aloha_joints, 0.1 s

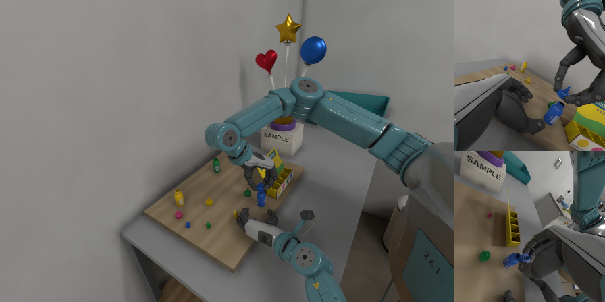R joints 135 39 -123 83 130 -115 -154, 475 -309 110, 0 0 -100, -98 -21 0, 16, tips 16 31 124, 24 63 125, 7 61 125. L joints 78 0 -85 92 8 -35 136, 489 -265 46, -13 -94 -33, -99 14 0, 52, tips 15 -14 124, 21 -80 125, 4 -81 125. Torso joints 175. Base. Camera 575 215 555, -2 -86 -51, -100 6 -7
[1.354, 0.008, -1.487, 1.599, 0.131, -0.614, 2.378, 0.54, 0.015, -0.014, 0.124, 0.021, -0.080, 0.125, 0.004, -0.081, 0.125, 2.362, 0.683, -2.144, 1.454, 2.272, -2.009, -2.694, 0.17, 0.016, 0.031, 0.124, 0.024, 0.063, 0.125, 0.007, 0.061, 0.125, 0.175, 0.000, 0.000, 0.000]

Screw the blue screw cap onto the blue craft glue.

[1.353, 0.009, -1.488, 1.598, 0.131, -0.613, 2.378, 0.54, 0.015, -0.013, 0.124, 0.021, -0.081, 0.125, 0.004, -0.080, 0.125, 2.379, 0.718, -2.166, 1.487, 2.260, -2.005, -2.703, 0.01, 0.016, 0.039, 0.122, 0.023, 0.060, 0.124, 0.006, 0.056, 0.123, 0.175, 0.000, 0.000, 0.000]
